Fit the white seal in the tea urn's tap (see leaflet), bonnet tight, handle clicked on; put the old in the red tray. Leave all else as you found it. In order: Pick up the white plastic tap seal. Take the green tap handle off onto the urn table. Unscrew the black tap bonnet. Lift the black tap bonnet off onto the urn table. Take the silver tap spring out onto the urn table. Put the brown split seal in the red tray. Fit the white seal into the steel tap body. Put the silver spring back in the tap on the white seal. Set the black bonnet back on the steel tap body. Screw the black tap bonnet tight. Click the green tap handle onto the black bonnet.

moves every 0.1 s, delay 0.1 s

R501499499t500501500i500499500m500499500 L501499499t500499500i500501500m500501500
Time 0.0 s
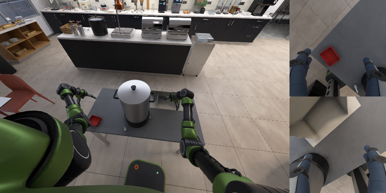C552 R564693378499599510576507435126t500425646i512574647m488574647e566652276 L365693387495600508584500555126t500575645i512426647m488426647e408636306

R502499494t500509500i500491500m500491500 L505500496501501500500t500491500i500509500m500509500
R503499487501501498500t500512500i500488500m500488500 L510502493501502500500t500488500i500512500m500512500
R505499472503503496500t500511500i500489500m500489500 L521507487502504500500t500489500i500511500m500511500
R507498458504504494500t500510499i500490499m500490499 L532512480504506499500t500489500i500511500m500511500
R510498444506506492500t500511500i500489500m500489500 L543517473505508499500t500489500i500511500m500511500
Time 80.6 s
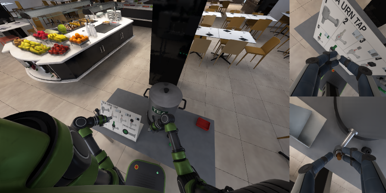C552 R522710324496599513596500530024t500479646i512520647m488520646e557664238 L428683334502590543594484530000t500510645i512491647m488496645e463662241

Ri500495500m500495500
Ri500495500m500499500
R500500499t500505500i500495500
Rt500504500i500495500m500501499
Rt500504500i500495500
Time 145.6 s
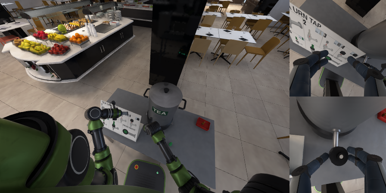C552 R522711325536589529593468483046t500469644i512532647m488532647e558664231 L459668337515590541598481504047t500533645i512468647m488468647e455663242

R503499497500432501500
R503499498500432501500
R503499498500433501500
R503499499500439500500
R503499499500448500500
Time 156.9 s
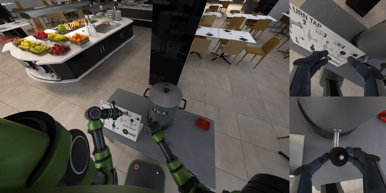C552 R522712325541589520588468466037t500473644i512527646m488527647e558664232 L459668337515590541598481504047t500533645i512468647m488468647e455663242

R499499503501557500500
R500499502502538500500
hold
R499499500501506500500
hold
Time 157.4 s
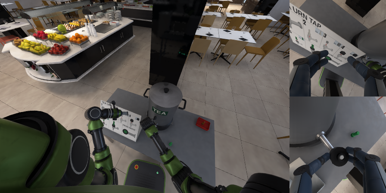C552 R522712326545589494551469420037t500473644i512527647m488527647e552663242 L459668337515590541598481504047t500533645i512468647m488468647e455663242

Ri500474491m500473490
hold
Rt500515495i500487496m500486496
R499499499500498500500t500499500i500499500m500499500
R499499499500496500500t500499500i500501500m500501500
R499499499500492500500t500497500i500502500m500502500
R499499498500484500500t500497500i500503500m500503500
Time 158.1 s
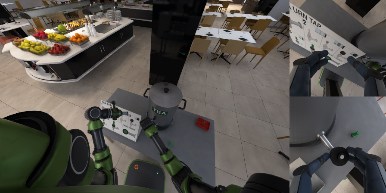C552 R522712326545589495552469421041t500471644i512530647m488530647e552663242 L459668337515590541598481504047t500533645i512468647m488468647e455663242

R500499497500474500500
R500499496499462500500t500499500
R501500495499452500500
R502500494500445500500
R502500494500441501500m500501500
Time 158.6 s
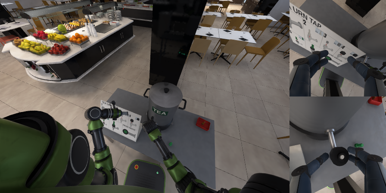C552 R522712325543589516583467455046t500469644i512532647m488532647e556664236 L459668337515590541598481504047t500533645i512468647m488468647e455663241

R502499496500443501500t500499501
R501499497500448500500
R501499498501461500500
R500500498500477500500t500499501
hold
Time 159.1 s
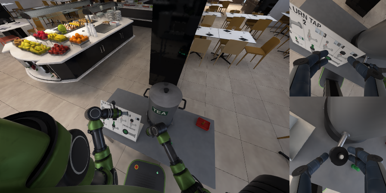C552 R522712324521589541592468522047t500468645i512532647m488533647e560664227 L459668337515590541598481504047t500533645i512468647m488468647e455663242

Rt500499500
R500499499500500500500
hold
Rt500504500i500495499m500495499
R500499499500501500500t500505500m500494499
R500500499500502500500i500495500
R500500499500503500500t500505500i500501500m500499500
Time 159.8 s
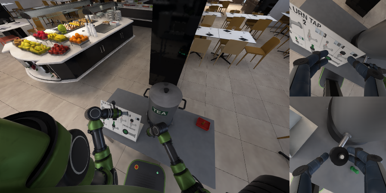C552 R522712324519589541591468526043t500470645i512530646m488530647e560664227 L459668337515590541598481504047t500533645i512468647m488468647e455663242

R500500499500504500500t500506499i500496499m500495499
R500499499500510500500t500518494i500486496m500486496
R500499500500516500500t500528489i500476493m500477493
R499499500501519500500t500530487i500475492m500475492
R499499500501520500500t500530487i500474492m500475492
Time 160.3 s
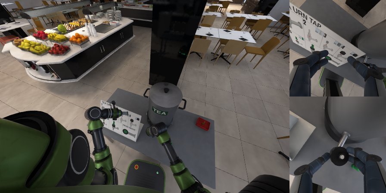C552 R522712324523589539593468517038t500473645i512529646m488528646e560664227 L459668337515590541598481504047t500533645i512468647m488468647e455663242

R499499501501526500500
R499499501500533500500t500529488m500475492
R499499501500536500500
R499499501501533500500
R500499501501528500500
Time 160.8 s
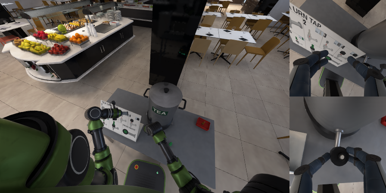C552 R521712325537589526592468479037t500474644i512528646m488528646e559664231 L459668337515590541598481504047t500533645i512468647m488468647e455663242

R500499500501522500500
R500499500501514500500
hold
hold
hold
